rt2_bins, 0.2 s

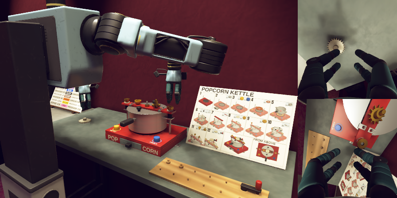R 429 -237 1058, 0 0 -100, 94 35 0, 30, tips 19 -23 131, 19 22 131, -19 23 131, -19 -23 131. L 417 365 938, 0 -1 -100, -50 -86 1, 33, tips 18 25 131, 19 -25 131, -19 -24 131, -19 25 131. Base. Camera -400 -687 1301, 79 56 -25, 57 -82 -1

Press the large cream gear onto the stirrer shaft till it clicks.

0 119 108 126 128 128 94 187 128 128 128 128 128 128 128 128 128 128 128 128 129 146 114 128 128 128 179 128 128 128 128 128 128 128 128 128 128 128 128 128 128 128
